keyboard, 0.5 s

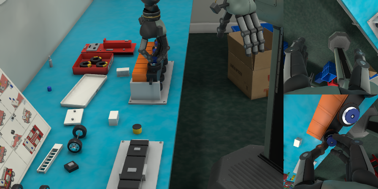R -2 649 1431, -1 100 -1, 87 1 50, 18, tips 0 -15 143, 23 14 145, 0 21 146, -23 5 142. L 237 490 1163, 0 100 0, -49 0 87, 126, tips 0 76 145, 23 -74 147, 0 -74 147, -23 -74 147. Base. Camera 808, -3 49 87, 100 7 0

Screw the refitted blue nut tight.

R> a5 w1 e37 x15 thumb 0 2 -1 middle 0 -1 0
